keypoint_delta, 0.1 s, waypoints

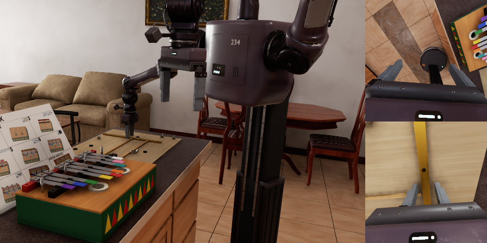R -265 519 1764, 0 100 0, 31 0 95, 40. L 2 136 760, 0 100 0, -63 0 78, 110. Base. Camera 548, 1 24 97, 100 -5 0

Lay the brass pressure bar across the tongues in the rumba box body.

R500505500500499498499499498 L500500500499501499499501499 B500500500
